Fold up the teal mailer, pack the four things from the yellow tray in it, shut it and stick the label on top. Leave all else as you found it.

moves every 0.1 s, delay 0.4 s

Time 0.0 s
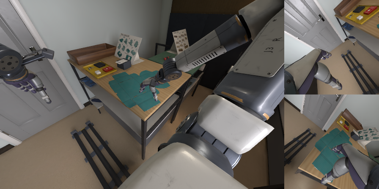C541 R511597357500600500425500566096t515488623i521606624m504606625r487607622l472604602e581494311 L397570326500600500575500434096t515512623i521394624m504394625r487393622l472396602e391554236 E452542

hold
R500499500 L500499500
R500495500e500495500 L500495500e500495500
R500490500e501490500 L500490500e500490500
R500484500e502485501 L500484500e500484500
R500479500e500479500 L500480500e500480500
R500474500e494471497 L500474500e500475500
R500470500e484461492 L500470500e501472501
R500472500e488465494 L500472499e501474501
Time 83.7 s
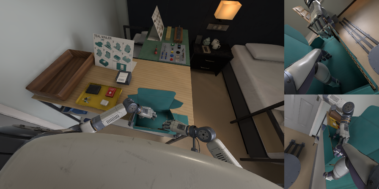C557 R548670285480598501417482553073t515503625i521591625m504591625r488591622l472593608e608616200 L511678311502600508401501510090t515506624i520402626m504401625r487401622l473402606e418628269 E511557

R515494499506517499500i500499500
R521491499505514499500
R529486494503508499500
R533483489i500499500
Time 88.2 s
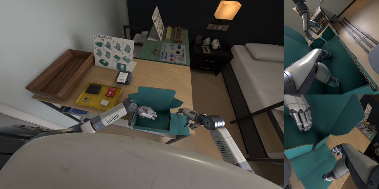C557 R576671309494599488466509594081t515499624i521594626m504595625r488595622l473592608e606622216 L511678311502600508400501510090t514506624i519402626m504401625r487401622l473402606e418628269 E511557

Rt500512499i500493500m500495499
R500501502t500492499i500503499m500501500
hold
R500505502 L495519499
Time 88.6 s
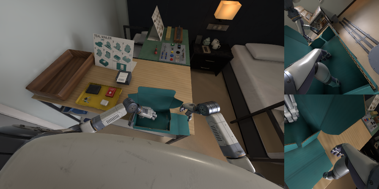C557 R582670316507597475472526593066t515509626i521589626m504591625r488592622l473590609e606623227 L511678311502600508401501510090t515506624i520402626m504401625r487401622l473402606e418628269 E511557

R500511501 L497515499
R499516498 L498512499
R499517496 L499510499
R499513493500500499500
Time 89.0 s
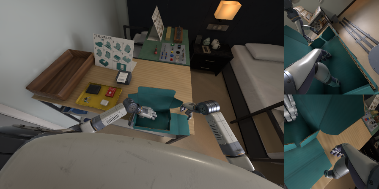C557 R582670316507597476472525593070t515505625i521590625m504591625r488592622l473590609e606623227 L511678311502600508400501510090t514506624i520402626m504401625r487401622l473402606e418628269 E511557

R499507491 L499510498
R499504488500501500500 L499510498500501502500
R499504486499502500500 L499510497500503502500
R500504485499503500500m500499500 L499510497499504502500
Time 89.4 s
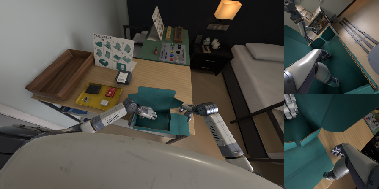C557 R581675314507597475472526592072t515503625i521590625m504591625r488592622l473590609e605623224 L511678310502600508401501510090t515506625i520402626m504401625r487401622l473402606e419628268 E511557

R500503484498504500500 L499510496499505502500
R500504483498504500500i501497501 L498510496499505502500t500490501
R499504483498504500500i501495501 L498510496499505502500
R499504486499503500500i501494501 L497511497499504502500t500491501i502504501
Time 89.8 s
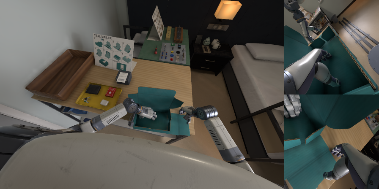C557 R581676310507597477474525593074t515503625i520592625m504591625r488592622l473590609e605623219 L511678310502600508401501511089t515505625i519402626m504401625r487401622l473402606e419628269 E511557

R499504489498502500500i501493501 L496514498t500493501i502503501
R500501494i501492501 L496516499500502502500t500495501m500501501
R501495499i501492501 L495518499t500497501i502501500
R502491503498500500500i502491501 L495519500m500500501
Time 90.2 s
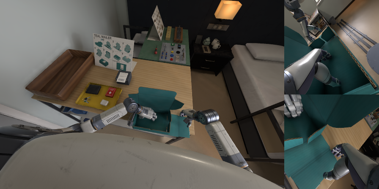C557 R581676304506597477479524595075t515503625i520595625m504591625r488592622l473590609e605622213 L511678309502600508401501517087t515504625i519402626m504402625r487401622l473402606e418627270 E511557

R502488506i502490501 L495519500499501502500t500498500
R501491505
R501495504i500491501 L494519500i501500500
Ri499501500
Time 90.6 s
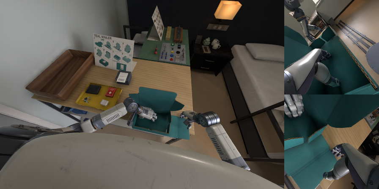C557 R581674303506597476480525595074t515503625i521593625m504591625r488592622l473590609e605622214 L511678309502600508402501518087t515504625i520403626m504402625r487401622l473402606e418627271 E511557

Ri499505499 Lt500498500
Ri499506499
R500501503e495503499
Re483510498 Lt500499501
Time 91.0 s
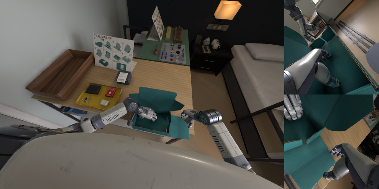C557 R581671304506597475480526595070t515503625i522585626m504590625r488592622l473590609e606621215 L511678309503600508402501518088t515505624i520402625m504402625r487401622l473402606e418627271 E511557

Re470517496
Re461520497 Li501500500
Re458519498
Re457517501
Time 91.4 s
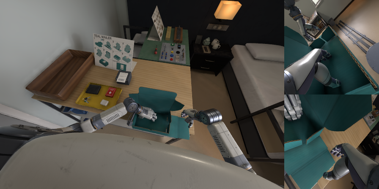C557 R581671304506597475480526595072t515503625i521590625m504590625r488592622l473590609e604623215 L511678309503600508402501519088t515505624i520402625m504402625r487401622l473402606e418627271 E511557

Re457516503
Re459513505
hold
hold
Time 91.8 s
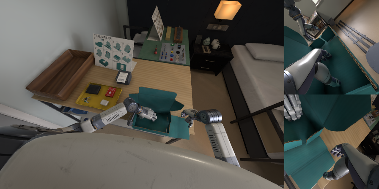C557 R581671304505597475480525595072t515503625i521590625m504590625r488592622l473590609e589630214 L511678309502600508402501518087t515505625i520402625m504402625r487401622l473402606e418627271 E511557

hold
R500500500500500500500i500501500m500501500
R500497486504498502500
R499495471509496505500t500499500r500501500e496491455
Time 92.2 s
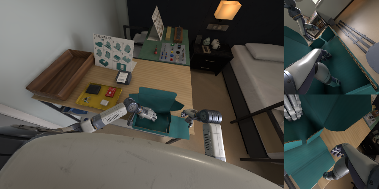C557 R581671304506597475480526595072t515503625i521590625m504590625r488592622l473590609e578633215 L511678309502600508402501518087t515504625i520402625m504402625r487401622l473402606e418627271 E511557

R500495462513493507500m500501500
R501496462516492508500i500501500l499504499
R502497465517492509500t500499500
R501498467517492509500t500499500i500501500m500501500
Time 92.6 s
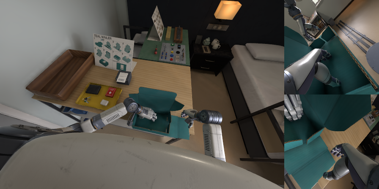C557 R581670299504598480477520595073t515503625i521591625m504591625r488592622l473590609e578632207 L511678309502600508402501519087t515505625i520402625m505402625r487401622l473402606e418627270 E511557

R501498467517492510500e501467449
R501498468517492509500t500499500i500501500m500501500r500501500l500501500
R501499468517492510500
R501500469517492509500t500499500i500501500m500501500l500501500
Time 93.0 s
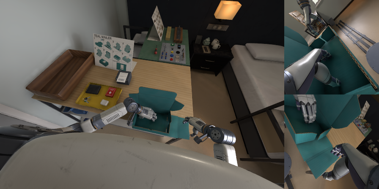C557 R581668285494600501466497594075t515502625i521592625m504592625r488593622l472594608e578622184 L511678309502600508402501518087t515505625i519402625m504402625r487401622l473402606e418627271 E511557

R505503470517492509500r500501500
R509506471517492509500t500499500i500501500m500501500l500502499
R515512475517491509500
R521518480517491509500t500499500i500501500m500501500r500501500
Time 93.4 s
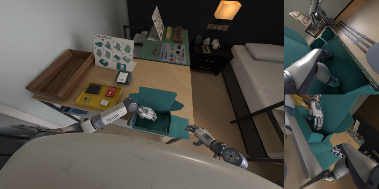C557 R580667275482596520459475587077t515501625i521593625m504593625r488593622l472594608e579610169 L511678309502600508402501518087t515505625i519402625m504402625r487401622l473402606e418627271 E511557

R526524488517491510500
R528529493517492510500t500499500i500501500m500501500r500501500l500501500
R527532497517492509500m500501500
R523536499516492508500t500499500i500502500m500502500r500502500
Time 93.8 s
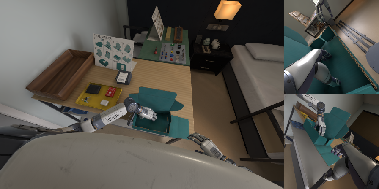C557 R584669264468587538454451574079t515500625i521594625m504594625r488594622l472596607e576609167 L511678309502600508402501518087t515505625i519402625m504402625r487401622l473402606e418627271 E511557

R514543503512493506500i500501500
R503548507507495504500m500501500
R490540512
R482525516
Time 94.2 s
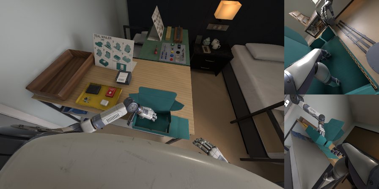C557 R594679261454571552455430556081t515499624i521595625m504595625r488595622l472596606e583619182 L511678309502600508402501518087t515505625i519402625m504402625r487401622l473402606e418627271 E511557

R476511518
R476504518
R482501514
R491501509
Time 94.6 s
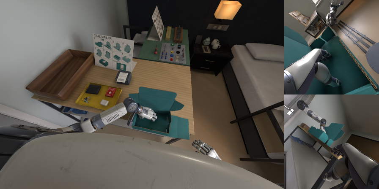C557 R594694263447563557456423546083t515498624i521596625m504596625r488597622l472596607e586626197 L511678309502600508402501519087t515505625i520403625m504402625r487401622l473402606e418627271 E511557

hold
R499500503
hold
hold
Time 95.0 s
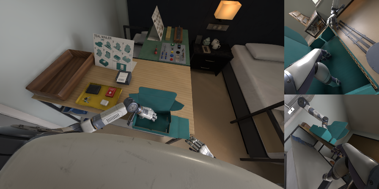C557 R586696268447564556456423546082t515498624i521596625m504596625r488597622l472596607e582628197 L511678309502600508402501518087t515505625i520402625m504402625r487401622l473402606e418627271 E511557

hold
R500489502
R500477502499499499500e499491479
R500465502497497497500e501486471
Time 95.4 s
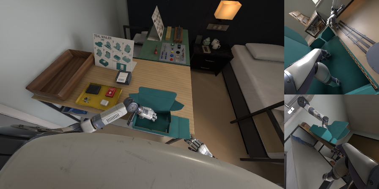C557 R586696269447564556456423547082t515498624i521596625m504596625r488597622l472596607e582628197 L511678309502600508402501518087t515505625i520402625m504402625r487401622l473402606e418627271 E511557

R499461504495495496500e505483471
R496454508494492494500
R492450513493490492500
R486450519492488491500
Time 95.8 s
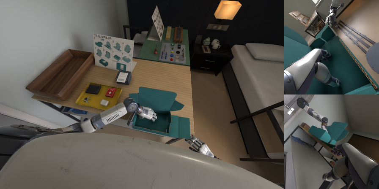C557 R586689268448566554454425547082t515498624i521596625m504595625r488597622l472596607e581625191 L511678309502600508402501518087t515505625i520402625m504402625r487401622l473402606e418627271 E511557

R481453524492488491500m500502500
R475458528494487492500
R471463531495487493500
R466470533496486494500
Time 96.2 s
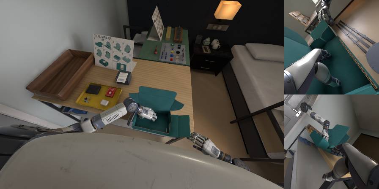C557 R583671271449575541441434547082t515498624i521596625m504595625r488597622l472596607e586618182 L511678309502600508402501518087t515505625i520402625m504402625r487401622l473402606e418627271 E511557

R464476533496486494500r500499500
R463483531497488494500
R464489528498490494500i499500500r500498500l500499500
R466497524498492495500t500506501i500498500m500498500
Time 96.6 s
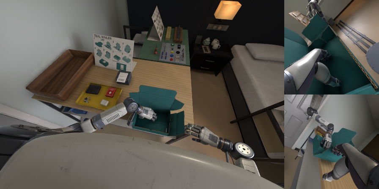C557 R571656282451584525426445539082t515498624i521595625m504596625r488597622l472596607e595616186 L511678309502600508402501518087t515505625i520402625m504402625r487401622l473402606e418627271 E511557

R469503521499493496500t501514501i500494501m500496500r500497500l500498501
R472510518499495497500t501526500i500488501m500493500
R474515517499495497500t501527498i499487500m500492500r500495500l499500500
R477521515498495496500t502529494i499484498m500489499l500499500
